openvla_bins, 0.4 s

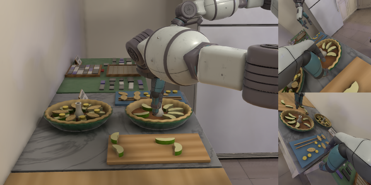R 130 -141 1653, 1 95 30, -84 17 -52, 27, tips 21 25 153, 22 91 155, 9 55 93. L 60 46 1216, 0 95 30, -21 30 -93, 17, tips 21 -32 153, 23 -84 155, 9 -54 93. Camera 513, 0 -95 -30

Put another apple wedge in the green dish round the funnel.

128 128 128 128 128 128 58 128 128 128 128 128 128 128 128 128 134 168 75 127 109 124 36 128 128 128 128 128 128 128 128 128
